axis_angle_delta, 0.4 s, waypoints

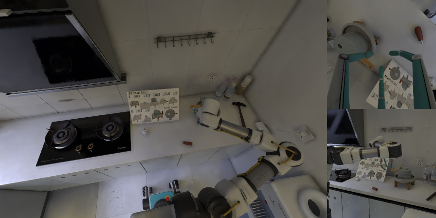R 537 -362 217, 35 -12 -93, -8 98 -16, 56, tips 0 -34 199, 30 17 199, -30 17 199. Base. Camera 104 -23 1025, 56 -10 -82, -18 -98 -1

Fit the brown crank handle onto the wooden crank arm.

position: -9.8 5.1 -11.7; rotation: 0.37 0.49 -0.79 25.7; gripper: 5.6; thumb: 0.0 0.0 0.0; index: 0.0 0.0 0.0; middle: 0.0 0.0 0.0
base: 0.0 0.0 0.0
